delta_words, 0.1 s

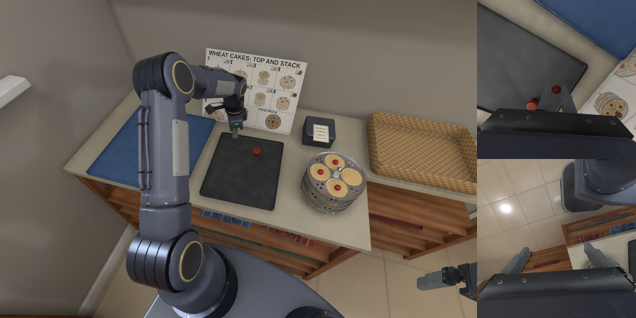R 403 473 25, 0 100 0, -89 0 45, 110. L -16 654 603, 0 100 1, -16 -1 99, 18. Base. Head 27 54. Camera 740, 0 81 59, 100 0 0

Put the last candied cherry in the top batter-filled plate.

R right 0 tipaway 0 L right 50 up 37 near 28 tipaway 0 close 1 B500500500
